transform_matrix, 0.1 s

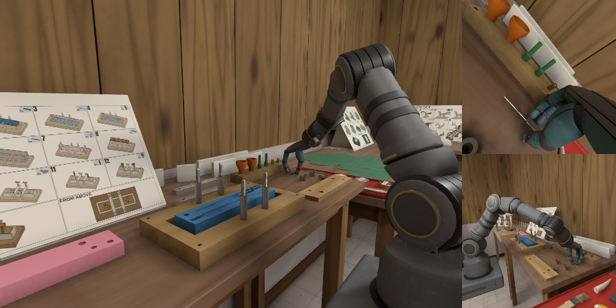R 476 -323 14, 5 -4 -100, 100 1 5, 19, tips 13 24 105, 20 55 105, 5 55 105. Base. Camera 31 473 238, 67 -72 -18, -74 -68 -1
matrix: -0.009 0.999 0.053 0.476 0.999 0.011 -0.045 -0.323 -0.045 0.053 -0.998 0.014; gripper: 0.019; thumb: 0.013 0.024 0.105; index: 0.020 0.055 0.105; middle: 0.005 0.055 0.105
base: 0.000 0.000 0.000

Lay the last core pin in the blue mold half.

matrix: -0.009 0.999 0.054 0.477 0.999 0.011 -0.045 -0.323 -0.045 0.054 -0.998 0.013; gripper: 0.009; thumb: 0.013 0.030 0.104; index: 0.020 0.052 0.105; middle: 0.005 0.050 0.105
